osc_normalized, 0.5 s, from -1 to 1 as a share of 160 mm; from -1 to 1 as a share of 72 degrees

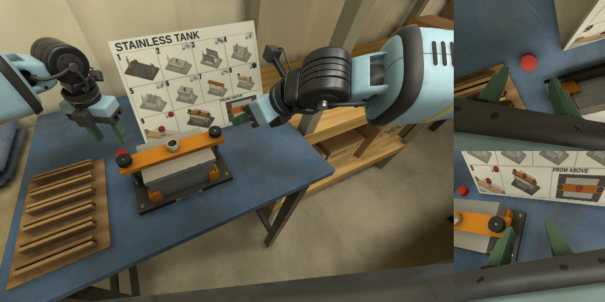R 548 -82 154, 51 46 -72, 64 -77 -3, 47. L 577 271 81, 0 -1 -100, -22 -97 1, 62. Base. Head -5 50. Camera 180 -7 465, 64 -6 -77, -9 -100 0

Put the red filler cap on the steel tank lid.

[-0.001, -0.030, -0.012, 0.011, -0.042, 0.059, 0.15, 0.003, 0.004, -0.055, 0.000, 0.000, 0.000, -0.13, 0.000, 0.000, 0.000, 0.000, 0.000]
